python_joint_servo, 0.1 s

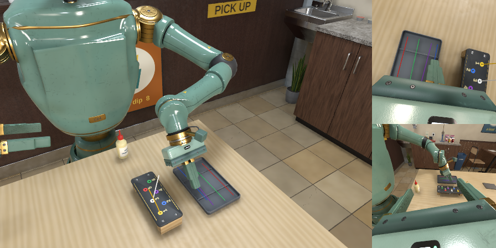R joints 45 52 -23 107 -77 87 -100, 456 -169 242, -6 96 -26, 95 13 27, 110. L joints 79 37 -85 105 65 -94 -74, 582 160 42, 56 6 -83, 8 -100 -2, 0. Torso joints 263. Camera 1029 -121 607, -72 40 -57, 48 88 1
right.servo_j([0.793, 0.914, -0.403, 1.868, -1.339, 1.511, -1.751])
right.gripper.move(0.110)
left.servo_j([1.374, 0.641, -1.490, 1.841, 1.141, -1.639, -1.296])
left.gripper.move(0.000)
torso.move(0.263)

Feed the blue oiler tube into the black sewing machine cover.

left.servo_j([1.362, 0.665, -1.447, 1.868, 1.138, -1.611, -1.191])
